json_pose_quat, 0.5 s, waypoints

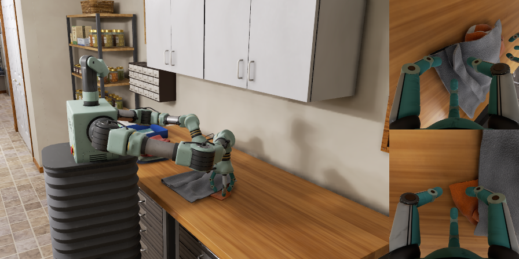R 546 -223 43, -2 -4 -100, 34 94 -4, 52, tips 0 -34 146, 29 17 146, -30 17 147. L 603 72 61, 13 -54 -83, 21 -80 56, 57, tips 0 36 146, 31 -18 147, -31 -18 147. Base. Camera -171 -1560 765, 38 88 -28, 92 -39 1
{"right": {"position": [0.546, -0.223, 0.043], "rotation": [0.007, -0.172, -0.985, 0.020], "gripper": 0.052, "thumb": [0.000, -0.034, 0.146], "index": [0.029, 0.017, 0.146], "middle": [-0.030, 0.017, 0.147]}, "left": {"position": [0.603, 0.072, 0.061], "rotation": [0.289, 0.949, 0.121, 0.034], "gripper": 0.057, "thumb": [0.000, 0.036, 0.146], "index": [0.031, -0.018, 0.147], "middle": [-0.031, -0.018, 0.147]}, "base": [0.000, 0.000, 0.000]}

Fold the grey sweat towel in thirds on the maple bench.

{"right": {"position": [0.547, -0.225, 0.041], "rotation": [0.005, -0.174, -0.985, 0.020], "index": [0.030, 0.017, 0.146]}, "left": {"position": [0.602, 0.071, 0.058], "rotation": [0.289, 0.949, 0.120, 0.035], "thumb": [0.000, 0.037, 0.146], "index": [0.032, -0.018, 0.147], "middle": [-0.032, -0.018, 0.146]}}
